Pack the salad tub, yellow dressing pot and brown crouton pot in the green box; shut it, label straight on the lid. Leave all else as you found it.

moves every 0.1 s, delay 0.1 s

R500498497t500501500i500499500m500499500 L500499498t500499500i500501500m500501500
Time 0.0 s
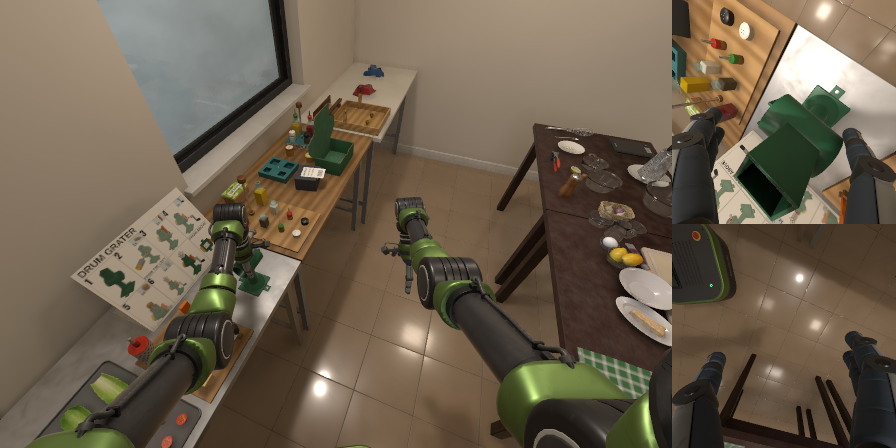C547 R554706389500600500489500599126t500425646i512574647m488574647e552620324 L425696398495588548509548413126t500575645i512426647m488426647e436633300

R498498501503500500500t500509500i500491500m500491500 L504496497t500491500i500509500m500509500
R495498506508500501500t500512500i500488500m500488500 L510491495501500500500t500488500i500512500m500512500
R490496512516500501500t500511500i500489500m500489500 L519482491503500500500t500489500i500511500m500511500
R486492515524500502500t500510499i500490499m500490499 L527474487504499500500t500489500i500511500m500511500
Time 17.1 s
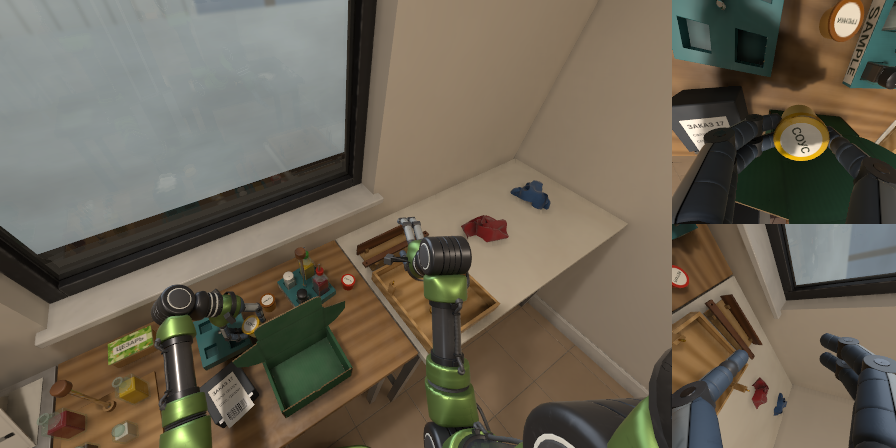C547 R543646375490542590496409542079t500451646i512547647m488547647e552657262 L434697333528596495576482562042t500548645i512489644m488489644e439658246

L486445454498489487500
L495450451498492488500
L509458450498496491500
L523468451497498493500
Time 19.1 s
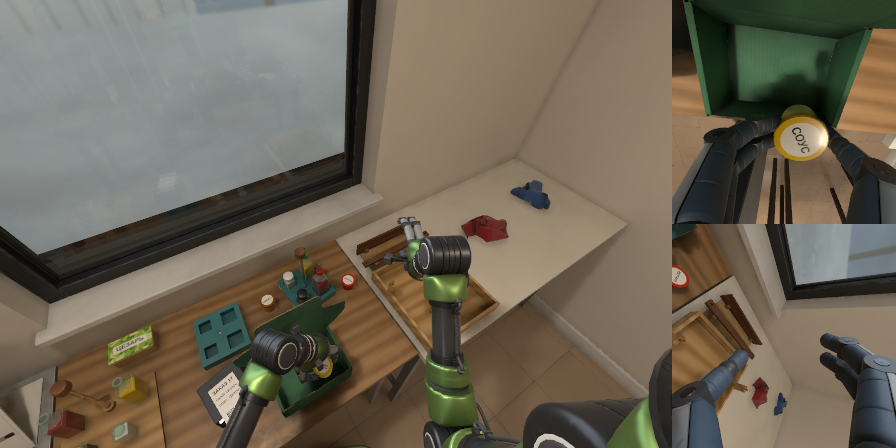C547 R543646375490542590496409542079t500451646i512547647m488547647e551657262 L486705310504600496585499552042t500548645i512489644m488489644e436657223

hold
hold
hold
hold
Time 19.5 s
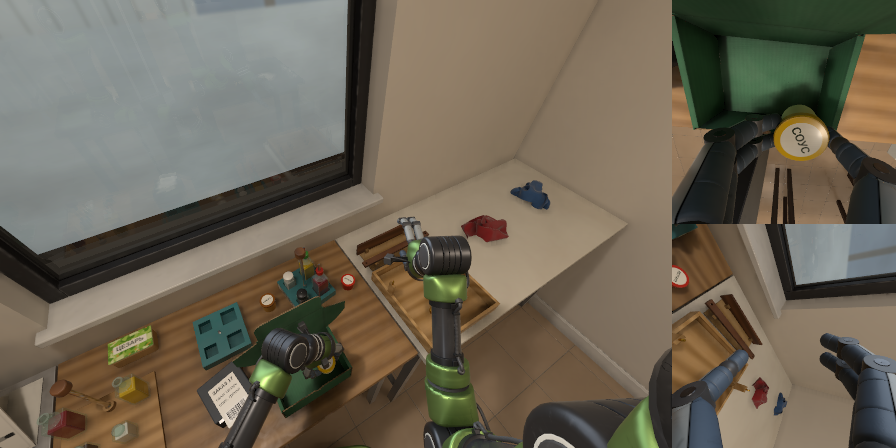C547 R543646375490542590496409542079t500451646i512547647m488547647e551657262 L487708313500600500586500551042t500548645i512489644m488489644e437657226

L500505499499500499500
L500512499498500498500
L500521499496500497500
L500529499496500497500
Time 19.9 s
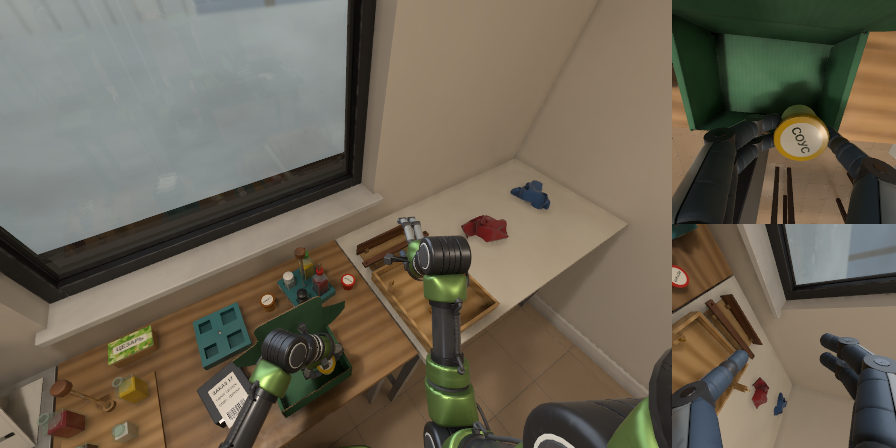C547 R543646375490542590496409542079t500451646i512547647m488547647e551657262 L487710313501600498586500551042t500548645i512489644m488489644e437657226

L500533499496500497500
L500535498496500498500
L500534499
L500533499
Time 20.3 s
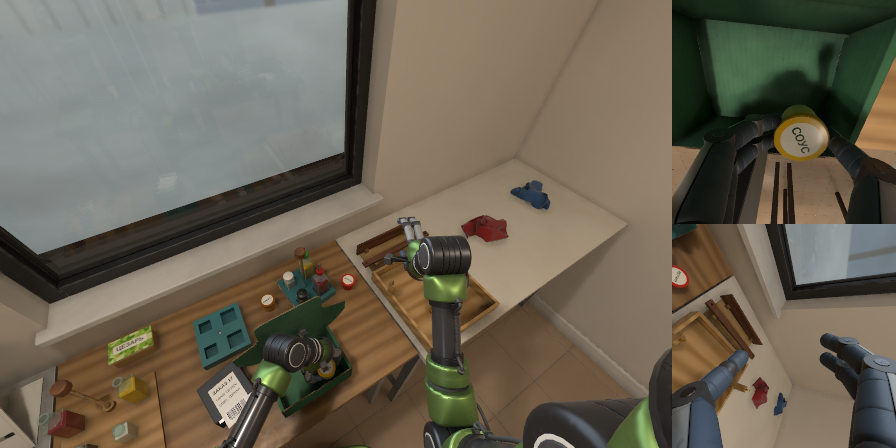C547 R543646375490542590496409542079t500451646i512547647m488547647e552657262 L488720313504600493586500551042t500548645i512489644m488489644e438657227

L500530499
L500526499
L500519499
L500513499
